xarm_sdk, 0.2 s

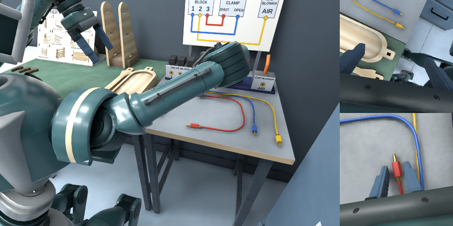R 490 -417 873, 0 52 -85, 100 2 1, 27. L 306 -109 1089, 5 -44 -90, -99 -12 0, 110. Base. Camera -222 -443 1288, 78 18 -60, 21 -98 -1
right.set_servo_cartesian([490.3, -417.4, 873.2, 179.3, -31.4, 91.3])
right.set_gripper_position(212)
left.set_servo_cartesian([306.3, -109.0, 1089.3, 179.8, -26.4, -82.8])
left.set_gripper_position(850)
base.move(0.0, 0.0, 0.0)

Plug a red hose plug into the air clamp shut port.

right.set_servo_cartesian([490.3, -417.4, 867.2, 179.2, -31.4, 91.3])
left.set_servo_cartesian([306.4, -108.8, 1089.1, 179.8, -26.4, -82.7])
base.move(-0.2, 0.1, 0.0)
